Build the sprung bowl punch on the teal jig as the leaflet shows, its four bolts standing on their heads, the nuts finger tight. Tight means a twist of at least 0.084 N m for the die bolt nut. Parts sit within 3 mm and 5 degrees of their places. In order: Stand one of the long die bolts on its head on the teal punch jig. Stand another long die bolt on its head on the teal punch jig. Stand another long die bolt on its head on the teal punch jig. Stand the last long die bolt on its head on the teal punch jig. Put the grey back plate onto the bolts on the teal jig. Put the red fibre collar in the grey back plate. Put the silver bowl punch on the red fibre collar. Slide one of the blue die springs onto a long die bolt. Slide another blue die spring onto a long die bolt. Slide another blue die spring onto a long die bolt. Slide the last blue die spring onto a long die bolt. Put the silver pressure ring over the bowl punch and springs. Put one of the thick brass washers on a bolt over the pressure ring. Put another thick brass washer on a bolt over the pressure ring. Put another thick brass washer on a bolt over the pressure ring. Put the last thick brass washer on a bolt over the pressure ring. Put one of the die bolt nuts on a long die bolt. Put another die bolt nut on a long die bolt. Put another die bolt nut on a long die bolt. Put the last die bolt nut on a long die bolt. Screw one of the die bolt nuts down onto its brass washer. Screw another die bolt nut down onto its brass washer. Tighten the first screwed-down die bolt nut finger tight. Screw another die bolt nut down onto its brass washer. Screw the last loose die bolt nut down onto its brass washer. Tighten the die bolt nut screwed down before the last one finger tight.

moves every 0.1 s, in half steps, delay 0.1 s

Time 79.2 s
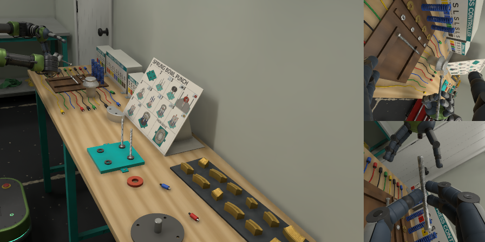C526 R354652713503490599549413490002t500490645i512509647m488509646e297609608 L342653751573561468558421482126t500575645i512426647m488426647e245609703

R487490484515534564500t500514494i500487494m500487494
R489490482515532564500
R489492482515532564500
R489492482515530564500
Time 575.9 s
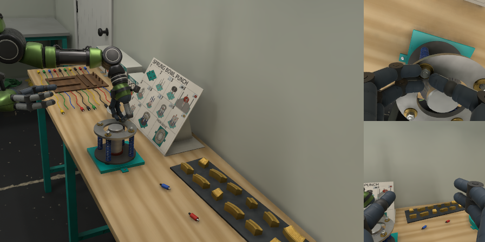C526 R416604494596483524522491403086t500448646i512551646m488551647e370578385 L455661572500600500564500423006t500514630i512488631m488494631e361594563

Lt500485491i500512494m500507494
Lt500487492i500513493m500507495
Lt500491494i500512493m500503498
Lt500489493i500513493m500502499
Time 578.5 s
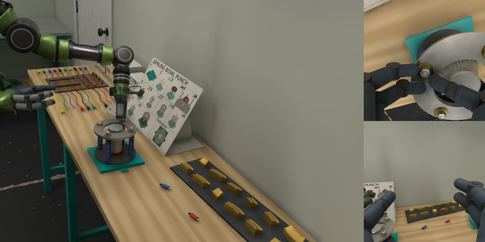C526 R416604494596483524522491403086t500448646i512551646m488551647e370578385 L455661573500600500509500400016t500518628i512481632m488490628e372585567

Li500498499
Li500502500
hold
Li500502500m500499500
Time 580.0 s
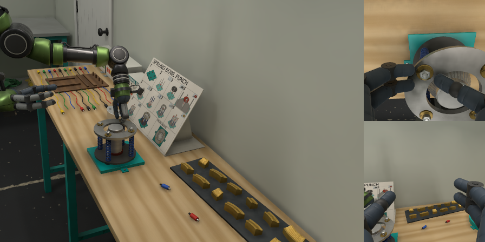C526 R416604494596483524522491403086t500448646i512551646m488551647e370578385 L455661573499600500548500412024t500521629i512479631m488480631e364592565

L499500496502402498500
L501500494502402498500
L499500496500410498500
L499498496500420498500
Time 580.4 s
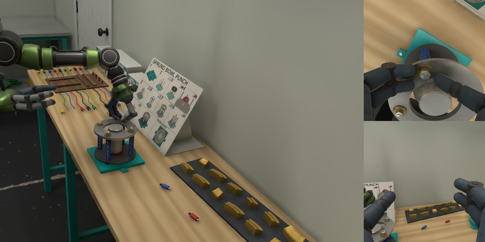C526 R416604494596483524522491403086t500448646i512551646m488551647e370578385 L456661572500600500588501452024t500521629i512479631m488480631e356597560

L499498496500434498500
L500500498500446500500
L500498498500460500500
L498498500500472500500
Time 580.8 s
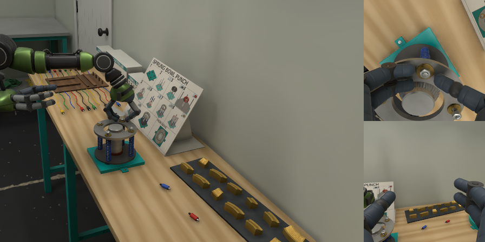C526 R416604494596483524522491403086t500448646i512551646m488551647e369578385 L456661571500600500599500489024t500521629i512479631m488480631e354599558

L498498498500484500500
hold
hold
hold
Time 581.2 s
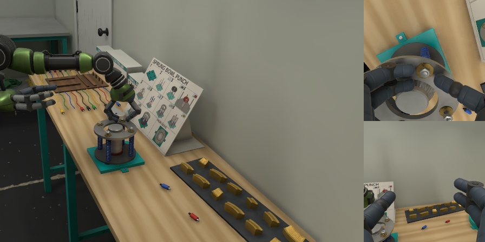C526 R416604494596483524522491403086t500448646i512551646m488551647e370578385 L456661571500600500600500498024t500521629i512479631m488480631e353599557

Lt500496500i500505500m500504500
Lt500495500m500505500
Lt500495500i500505500m500505500
Lt500495500i500505500m500505500
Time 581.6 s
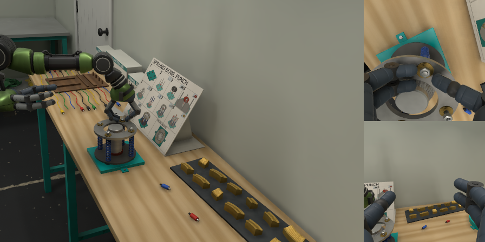C526 R416604494596483524522491403086t500448646i512551646m488551647e370578385 L456661571500600500600500498016t500517629i512484631m488484631e353599557

Lt500495500i500505500m500505500
Lt500495500i500505500m500505500
Lt500499500i500506500m500505500
Lt500501500i500500499m500505500
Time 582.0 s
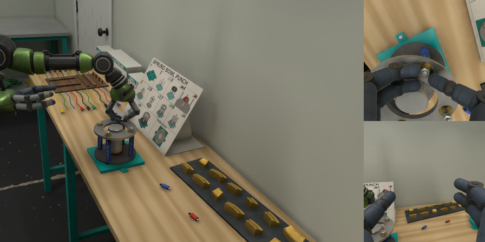C526 R416604494596483524522491403086t500448646i512551646m488551647e370578385 L456661571500600500600500498008t500513630i512487632m488490631e354599557

Li500500499m500505500
Lt500498499i500502499m500500499
Lt500491495i500508497m500504497
Lt500485490i500513494m500508494
Lt500481486i500516491m500511493
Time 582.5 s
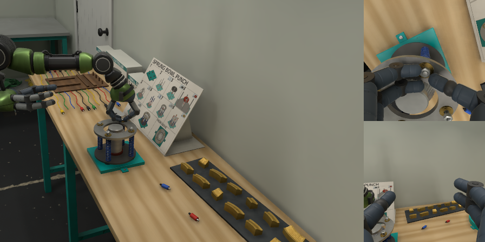C526 R416604494596483524522491403086t500448646i512551646m488551647e369578385 L456661571500600500600500498005t500513630i512488631m488494629e354599557

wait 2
Li500517490m500503499
hold
Lm500502499
hold
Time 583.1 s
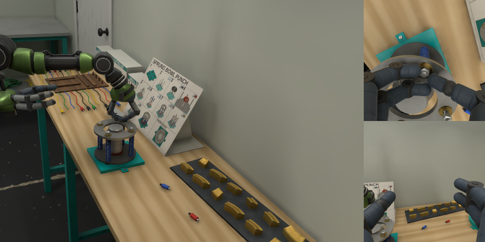C526 R416605494596483524522491403086t500448646i512551646m488551647e370578385 L456661571500600500600500498001t500513630i512487631m488502625e354599557

hold
L494496501
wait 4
L494494501
hold
hold
L494496501500534500500
L492498503500568500500
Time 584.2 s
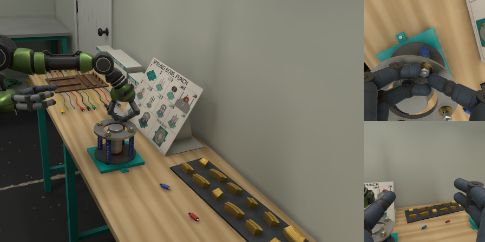C526 R416605494596483524522491403086t500448646i512551646m488551647e370578385 L456661571499600500600500498001t500513630i512487631m488502625e354599557

L490498504500594498500
L493498505500596498500t500485489i500518490m500503498
L494498503500572498500
hold
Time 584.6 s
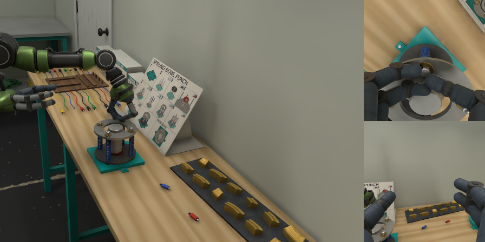C526 R416604494596483524522491403086t500448646i512551646m488551647e370578385 L455661571499600500587501450000t500509627i512488631m488502625e357597561

hold
hold
hold
Lt500489494i500515492m500503499
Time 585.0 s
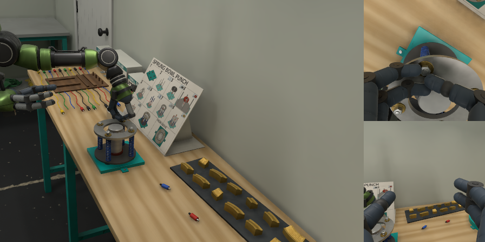C526 R416604494596483524522491403086t500448646i512551646m488551647e369578385 L455661571500600500581500442000t500509627i512488632m488502625e357596561

Lt500496498i500505498m500501500
Lt500501500i500499500m500499500
Lt500503500i500498500m500498500
Lt500504500i500496500m500496500
Lt500505500i500495500m500495500
Lt500509501i500493499m500484503
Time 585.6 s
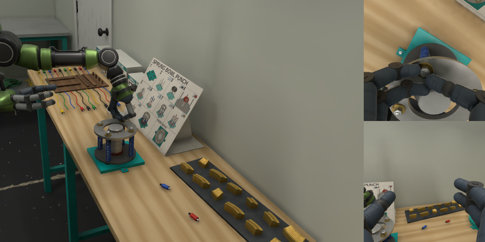C526 R416605494596483524522491403086t500448646i512551646m488551647e369578385 L455661572500600500581500442002t500512627i512485632m488499625e358596561

Lt500508502i500494499m500484505
L496498501i500497499m500486504
Lm500492503
hold
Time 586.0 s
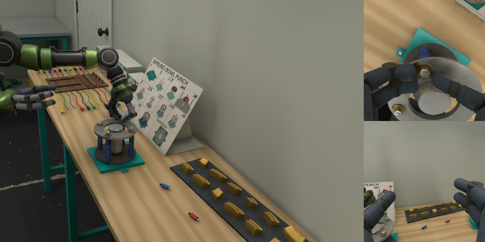C526 R416604494596483524522491403086t500448646i512551646m488551647e370578385 L455661572500600500581500441021t500520629i512480631m488483629e357596561

Lt500501500
Lm500499501
hold
Lm500499500
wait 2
L498498500500492500500
L498500500500482500500
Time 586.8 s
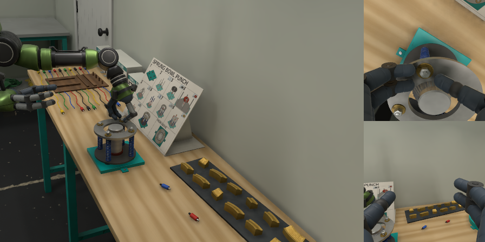C526 R416604494596483524522491403086t500448646i512551646m488551647e370578385 L455661572500600500581500442024t500521629i512480631m488480630e357596561

L498500500500468500500
L500498500500458498500
L500498498500448498500
L502498498500442498500
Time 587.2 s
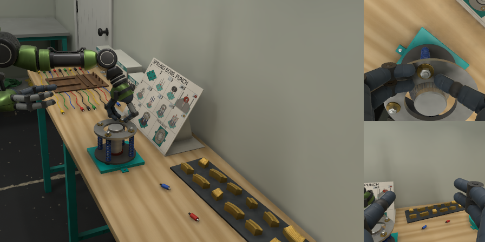C526 R416604494596483524522491403086t500448646i512551646m488551647e370578385 L456661572500600500591500458024t500521629i512480631m488480630e355598560

L500500498500442500500
L502498500500448500500
L502498500500462500500
L500498500500472500500
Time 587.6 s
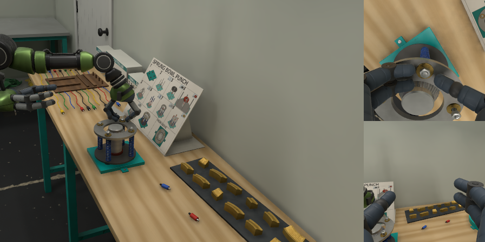C526 R416604494596483524522491403086t500448646i512551646m488551647e370578385 L456661571500600500599500489024t500521629i512480631m488480630e354599558

hold
hold
hold
hold
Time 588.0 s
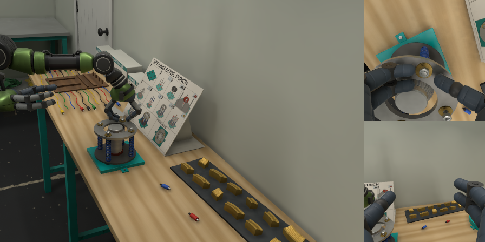C526 R416604494596483524522491403086t500448646i512551646m488551647e370578385 L456661571500600500600500498024t500521629i512480631m488480630e354599557

Lt500496500i500504500m500504500
Lt500495500i500505500m500505500
Li500505500
Lt500495500i500505500m500505500
Lt500495500i500505500m500505500
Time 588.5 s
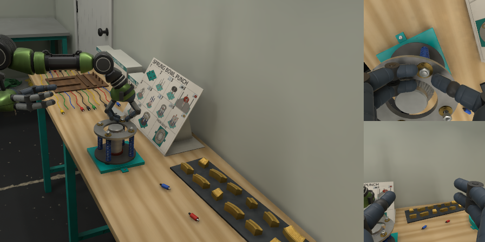C526 R416604494596483524522491403086t500448646i512551646m488551647e370578385 L456661571500600500600500498015t500517629i512484631m488484630e354599557

Lt500495500i500505500m500505500
Lt500495500i500501500m500505500
Lt500498500m500505500
Lt500501500m500505500
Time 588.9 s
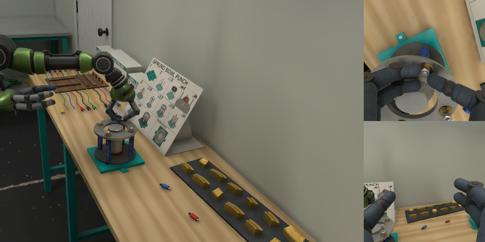C526 R416604494596483524522491403086t500448646i512551646m488551647e370578385 L456661571500600500600500498006t500511630i512487631m488490631e354599557

Li500500499m500505500
Lt500496498i500504498m500501499
hold
hold
hold
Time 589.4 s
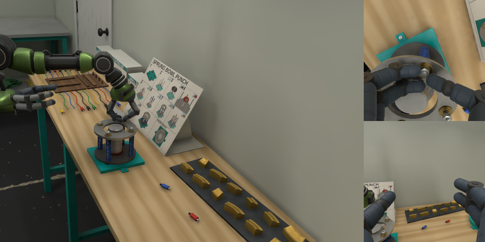C526 R416604494596483524522491403086t500448646i512551646m488551647e370578385 L456661571500600500600500498002t500510629i512487631m488494630e354599557

L494500503500540500500
L490500504500582500500t500498499
L491500506500616500500t500497499m500501500
L493500505500624498500t500496498i500504498m500501499
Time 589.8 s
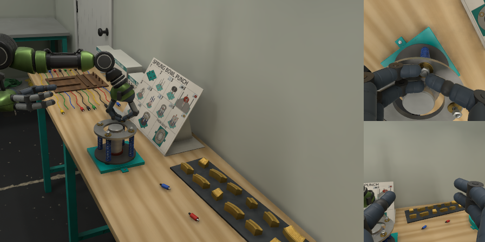C526 R416604494596483524522491403086t500448646i512551646m488551647e369578385 L456661571499600501593501463003t500510629i512487631m488494630e355598560

L495500505498594498500m500502499
L496500503498554498500t500496498i500504498
Lt500498499m500499500
Li500503499
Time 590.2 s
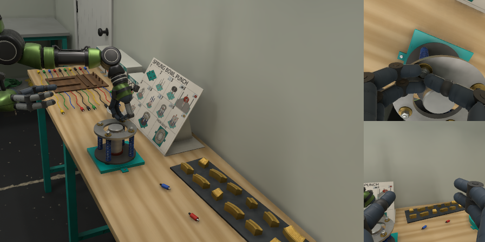C526 R416604494596483524522491403086t500448646i512551646m488551647e370578385 L456661572500600500570500428000t500509628i512488631m488495629e360595563

hold
Li500504498m500501500
Lt500499500i500502499m500501500
Lt500499500i500501500
Lt500502500i500499500m500498500
Lt500503500i500497500m500496500
Lt500505500i500495500m500495500
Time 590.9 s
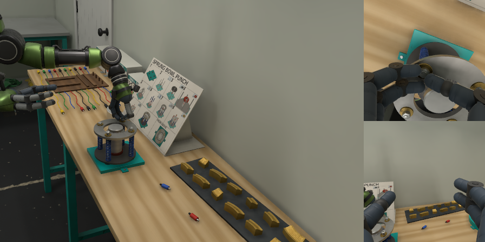C526 R416604494596483524522491403086t500448646i512551646m488551647e370578385 L455661572500600500570500428003t500510628i512487631m488493629e360595563

Lt500509501i500492500m500490501
Lt500511501i500494500m500489501
Lt500508501i500497500
Lt500504501m500495501
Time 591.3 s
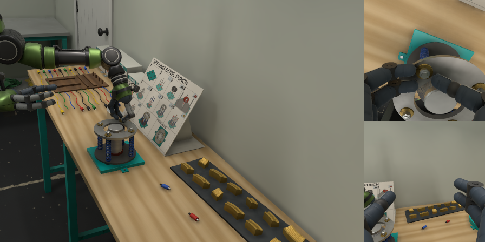C526 R416604494596483524522491403086t500448646i512551646m488551647e370578385 L455661572500600500570500428022t500520629i512480631m488482630e360595563

hold
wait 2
L498498500500492500500
L498498500500484500500
L498498500500472500500
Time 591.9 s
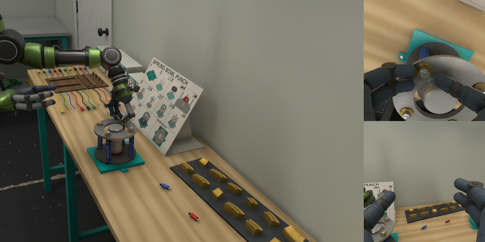C526 R416604494596483524522491403086t500448646i512551646m488551647e370578385 L455661572500600500571500430024t500522629i512480631m488481631e360595562

L498498500500460500500
L500498500500448498500
L500498498500438498500
L500500498500434498500
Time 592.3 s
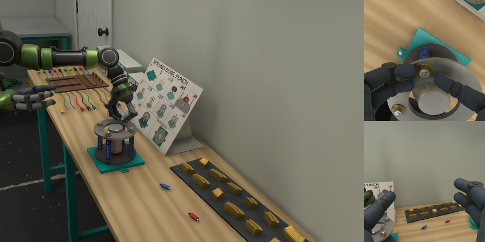C526 R416604494596483524522491403086t500448646i512551646m488551647e370578385 L456661572500600500586500449024t500522629i512480631m488481631e356597560

L500498498500434500500
L500498500500442500500
L500498500502452500500
L500498498502464500500
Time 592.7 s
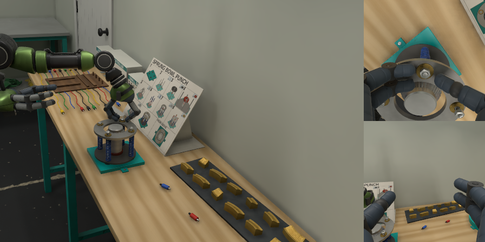C526 R416604494596483524522491403086t500448646i512551646m488551647e370578385 L456661572500600500599500484024t500522629i512480631m488481631e354599558

L500500498502474500500
L498498500
hold
hold
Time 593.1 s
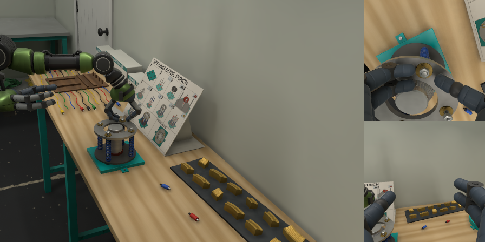C526 R416604494596483524522491403086t500448646i512551646m488551647e370578385 L456661571500600500600500498024t500522629i512480631m488481631e354599557

hold
Lt500496500i500504500m500504500
Lt500495500i500505500m500505500
Lt500495500i500505500m500505500
Lt500495500i500505500m500505500
Lt500495500i500505500m500505500
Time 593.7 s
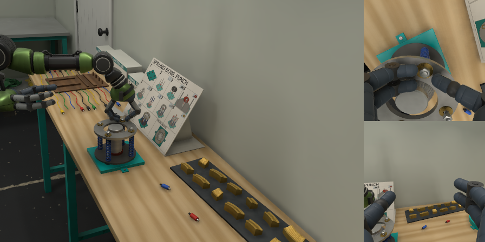C526 R416604494596483524522491403086t500448646i512551646m488551647e370578385 L456661571500600501600500498015t500517629i512485631m488485631e354599557

Lt500495500i500505500m500505500
Lt500495500i500505500m500505500
Lt500499500i500500499m500505500
L498500500t500501500i500500499m500505500
